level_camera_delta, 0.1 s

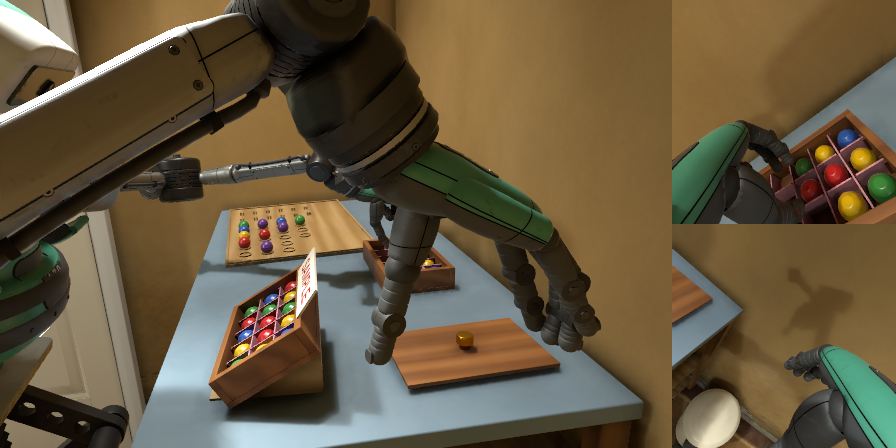R 78 161 285, 0 100 0, 97 0 23, 96, tips 15 -12 123, 21 106 124, 4 106 125, -13 107 122, -28 104 102. L 115 302 925, 23 97 3, -96 24 -14, 37, tips 15 -21 125, 24 -73 125, 6 -74 125, -10 -42 61, -21 -38 56. Base. Camera 377, -1 28 96, 100 5 0

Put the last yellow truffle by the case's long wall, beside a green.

R499500500500500500500i500500500r500500500 L462493524500500500501t500500500i500500500m500500500r499500502l501500502 B500500500
